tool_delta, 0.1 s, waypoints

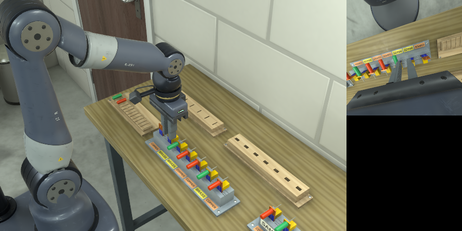R -43 726 837, -2 100 -1, -57 0 82, 17. Base. Camera 827, -3 62 78, 100 4 0

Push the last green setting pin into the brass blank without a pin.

R496591503500500500500 B500500500
